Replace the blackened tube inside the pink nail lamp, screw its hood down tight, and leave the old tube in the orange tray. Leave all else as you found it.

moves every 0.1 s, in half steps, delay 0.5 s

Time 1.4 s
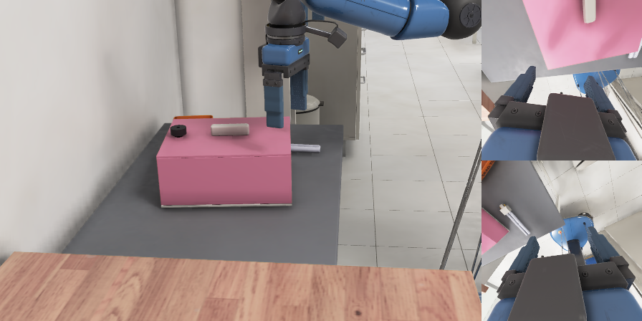C522 R532577639500600500545500589094e608543646 L512596531500600500545500589094e588555549

hold
B501503502
B505510506
B510521513
B515532519
B520541524
L491508490 B523548528
B525553532
B526557535
B527559536
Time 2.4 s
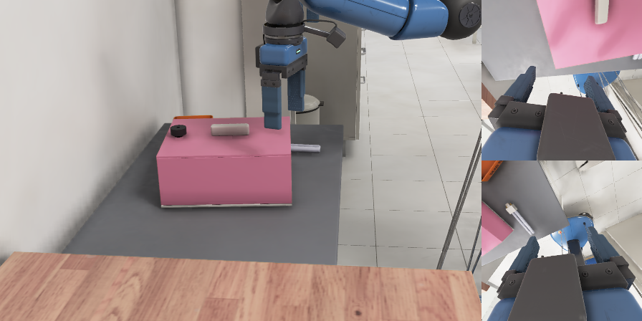C522 R529576635499600499543501590094e603543642 L511595527499600500543501590094e585555544

B527558535
B526556534
B524553532
B522548529
B518540525
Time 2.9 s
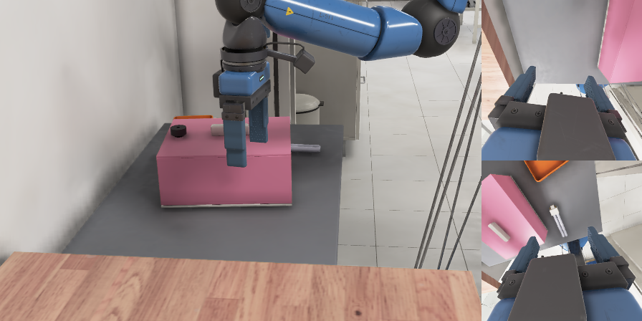C522 R497577597500600500532500595094e575543617 L493596487500600500531500595094e568555518

B514531520
R507496507 B510521513
B506511507
hold
hold
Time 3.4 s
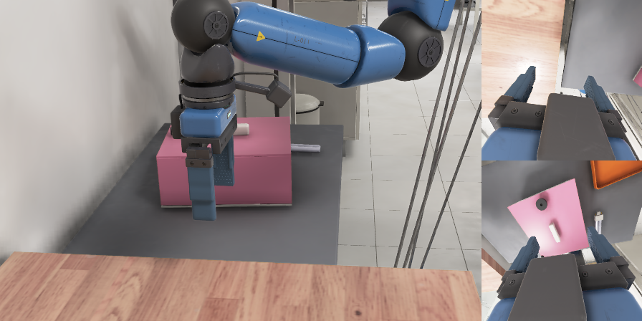C522 R474577556500600500520500598094e547543586 L483596447500600500520500598094e553555487

hold
hold
hold
hold
R496512499500510500460 L502502516501502503460 B500500500
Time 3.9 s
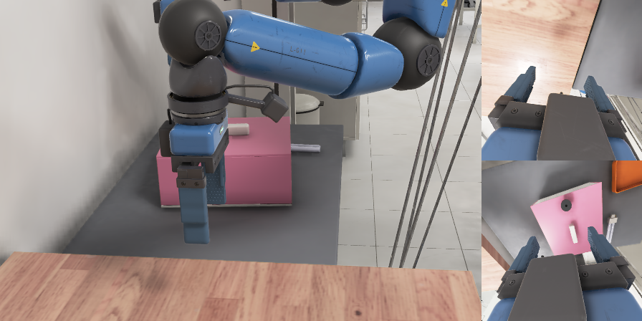C522 R469577545500600500516500599094e539543574 L482596436500600500516500599094e549555475

R493524507500522500460 L506502541501502503460
R491538513500536500460 L512502568501504506460
R487550515500546500500 L512504588502506508460
R484558513499552502460 L513506598502508511468
R482558509499554502468 L514508604502508511500
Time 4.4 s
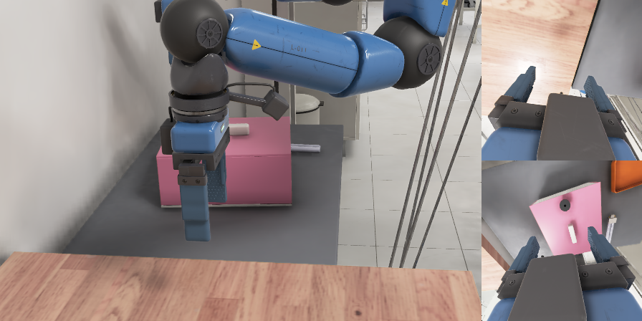C522 R468577545500600500517500598094e539543574 L482596437500600500516500599094e549555476

R483556508500550500500 L514510604503506509500
R483550508500546500500 L514510604505506511500
R487538508502536501500 L515508607505508511500
R494524505501524503500 L515508609505508511500
R498512503499512502500 L513508608504508512500
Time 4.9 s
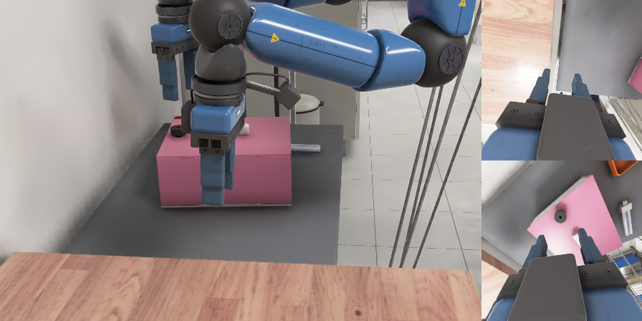C522 R466588549500600500550500587061e539543576 L484597456494600501521500598044e560558484

L515508607505508511500
L515508607505508511500
L515508607505508511500
L513508608505508511500
L515508607505508511500
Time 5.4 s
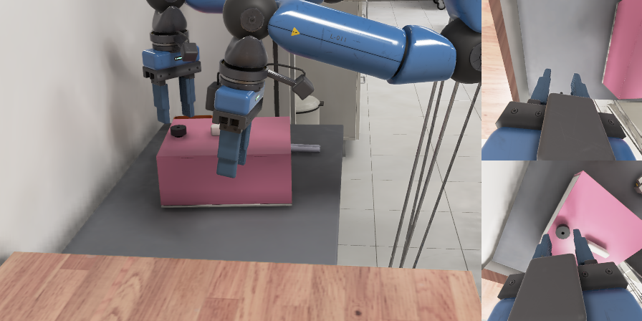C522 R462600550500600500579500562044e537542576 L488599485484599504527500596040e576558488

L513508601506506509500
L511506590504506508500
L508504566504506505500
L504502544504504505500
L501500523
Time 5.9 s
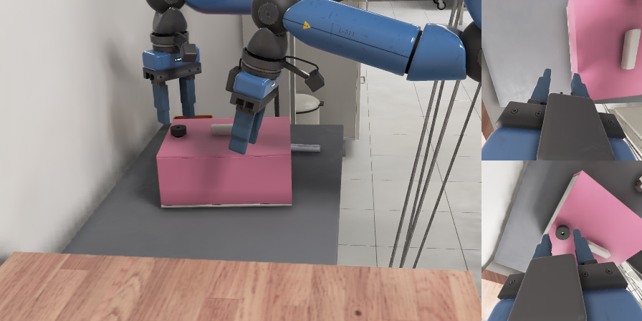C522 R462601550500600500580500560044e537542577 L492601514474596509534501594040e582557483

hold
hold
hold
R502514501 L500514500
R502530501 L500526500499500497500
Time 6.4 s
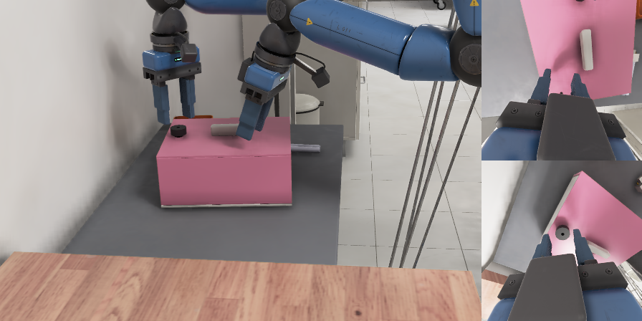C522 R462601551500600500580500561044e537542577 L495603535468594513539501592040e578558481

R502534501 L500526500
R500530500 L500520500
R500518500 L501516498
L503518499500502500500
hold
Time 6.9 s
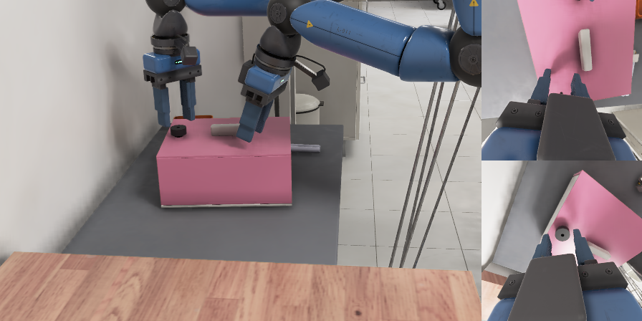C522 R462603551500600500580500561044e537542577 L495605536468594513539500592040e578558481

R498500499500500500460
R497500501500500500460
R497500501500500500460
hold
hold
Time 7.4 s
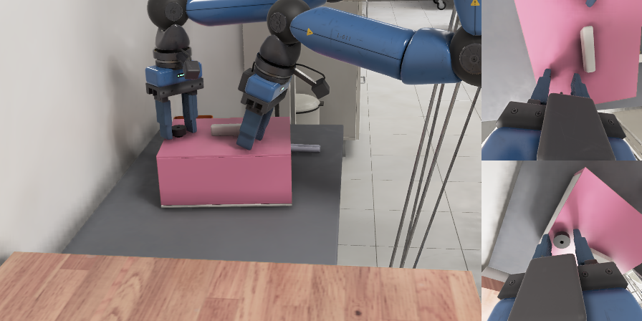C522 R462608551500600500580500561044e537542577 L495608536468594514539500592040e578558481

R499500502501500498470
R499500502501494498500
R497500501501456498500
R497500501501412498500
R497500501501394498500
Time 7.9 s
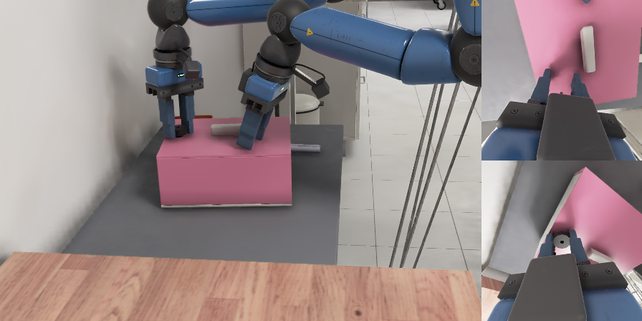C522 R462608551500600500580500561030e537542577 L495608536468594514539500592040e578558481

R497500501501392498500
R497500501501390498500
R497500501501390498500
R497500501501392498500
R497500501503398499510
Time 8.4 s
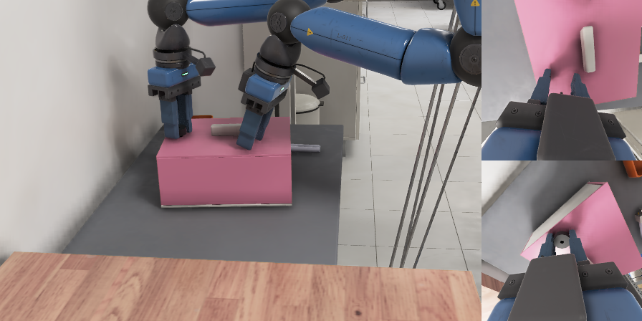C522 R462608551500600500547500589029e537542577 L495608536468594514539500592040e578558481

R497500501502432501507
R497500501502472501500
hold
hold
R500502500
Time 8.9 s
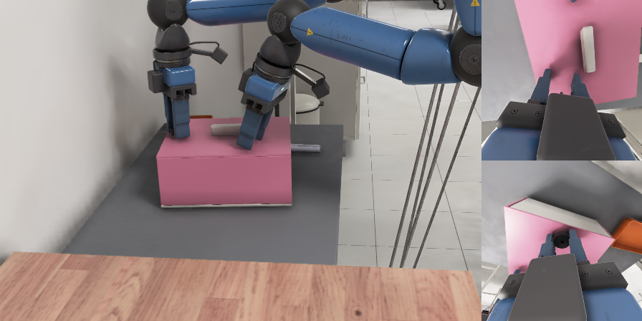C522 R462608551500600499449500586029e537542577 L495608536468594514539500592040e578558481

hold
hold
hold
hold
hold
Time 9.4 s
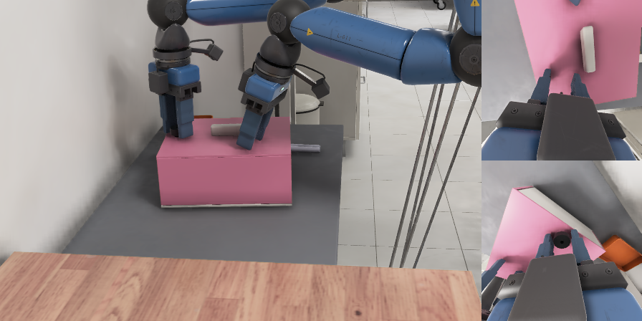C522 R462608551499600500432500573036e537542577 L495608536468594514539500592040e578558481

R496502502
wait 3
R494500505
R493500510
R503500517
R514500522
R518500512
R512500493
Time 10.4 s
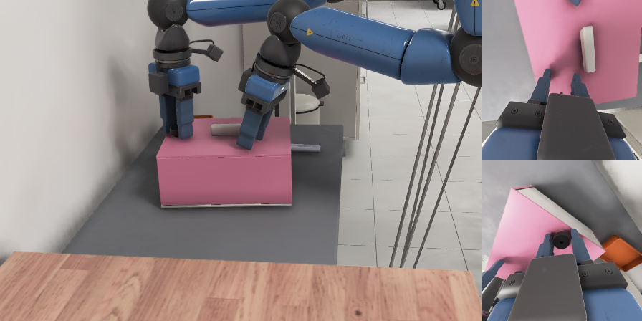C522 R462608551499600500432499573036e537542577 L495608536468594514539500592040e578558481

R488502472
R463500462
R462500477
R478500504
R507500532
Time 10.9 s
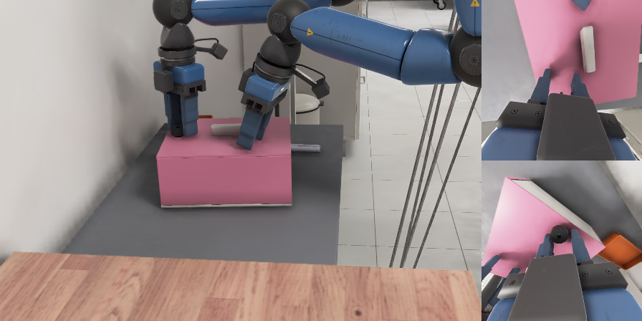C522 R464608553499600500432499573036e540544578 L495608536468594514539500592040e578558481

R533500540
R532500524500500500500
R516502498
R488502472
R464502461
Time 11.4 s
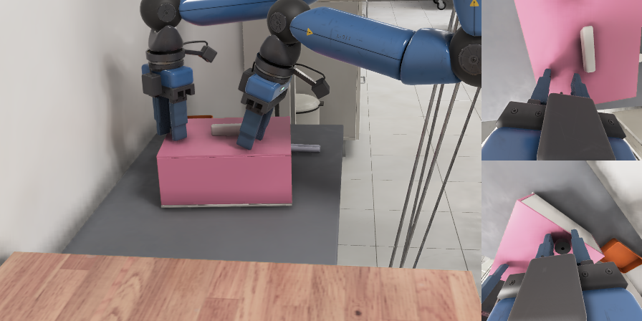C522 R459608549499600500432499573037e534539575 L495608536468594514539500592040e578558481

R462500477
R477498506
R509498530
R533500540
R531500526
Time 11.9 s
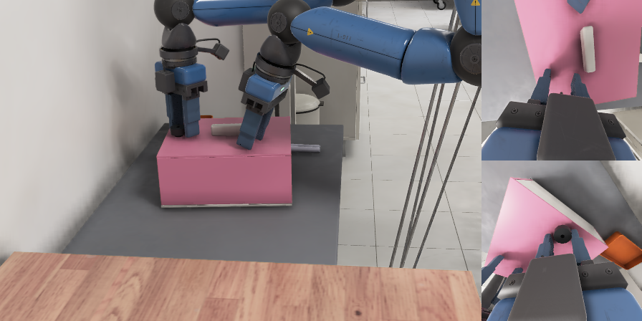C522 R464608551500600500432500573036e539543577 L495608536468594514539500592040e578558481

R518502498
R489502470
R463502462
R462500477
R478500504
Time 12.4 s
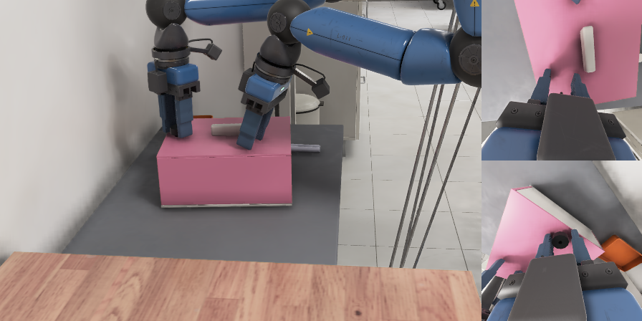C522 R463608552500600500432500573036e538543578 L495608536468594514539500592040e578558481

R509500530
R533502540
R531502526
R517502500
R489502470
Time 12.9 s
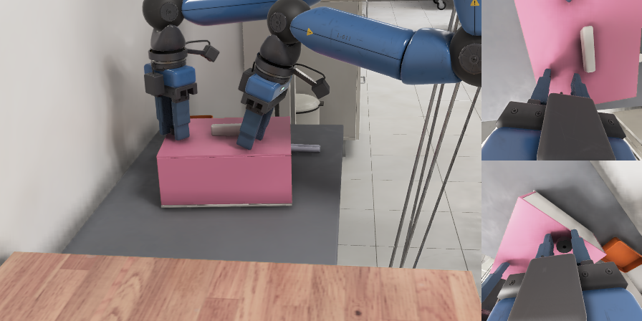C522 R460608548500600500432500573036e534539575 L495608536468594514539500592040e578558481

R464502461
R462500477
R477498506
R507498529
R533500540
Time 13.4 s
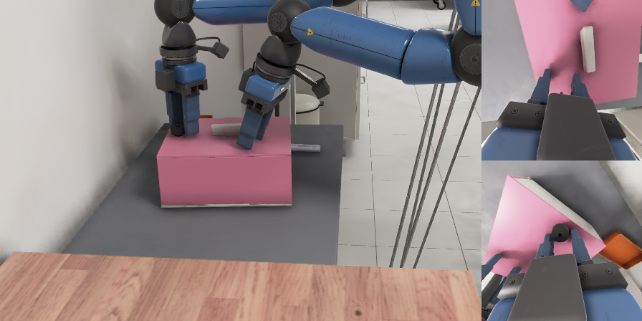C522 R465608553499600500432500573036e540544578 L495608536468594514539500592040e578558481

R531500526
R517502500
R489502473
R464502461
R462500477
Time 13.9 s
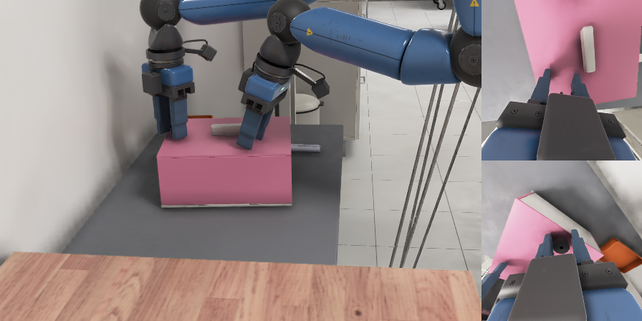C522 R460608550500600500432500573037e535540576 L495608536468594514539500592040e578558481

R478500504
R506500531
R533500540
R532500527
R517502500
